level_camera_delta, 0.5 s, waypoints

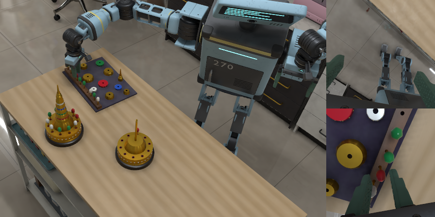R -314 1277 1432, 0 100 0, -32 0 -95, 29. L 560 928 1033, 0 100 0, -94 0 34, 110. Base. Camera 1356, 6 72 69, 100 -9 0

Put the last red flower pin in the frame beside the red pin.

R500513500500500500500 L500500500 B500500500
